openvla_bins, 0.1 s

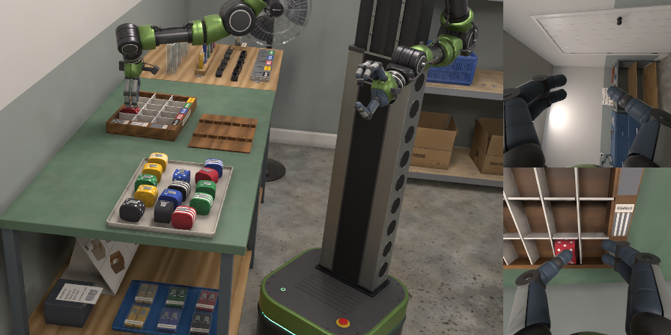R -390 -222 2092, -7 90 43, -5 43 -90, 43, tips 0 -31 145, 12 29 147, -12 29 146. L 264 -189 1551, -67 13 -73, -9 96 25, 55, tips 0 37 135, 12 -35 135, -12 -36 136. Base. Camera 845, 7 -89 -44

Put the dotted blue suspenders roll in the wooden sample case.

139 138 108 130 110 119 86 128 128 128 128 128 128 128 128 128 128 128 128 128 128 128 112 128 128 128 128 128 128 128 128 128 128 128 128
